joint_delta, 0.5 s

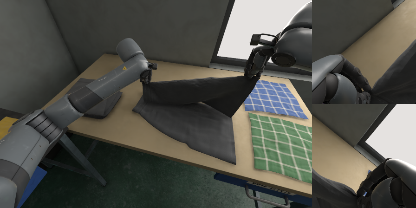R joints 84 93 -73 120 73 -69 64, 608 -296 996, -1 -1 -100, 98 -19 0, 0, tips 17 43 121, 25 59 125, 6 57 124, -13 52 121. L joints 54 39 -43 94 40 -78 42, 697 101 873, 0 0 -100, -98 18 0, 0, tips 17 -44 121, 24 -58 125, 6 -56 124, -13 -51 121. Torso joints 528. Base. Head 5 45. Camera 149 7 1286, 69 6 -72, 9 -100 0

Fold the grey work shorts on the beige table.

R499501500501499500501500t503520490i499484493m500493497r500501500 Lt503481491i499517493m500507497r500500500 B500500500 E501500
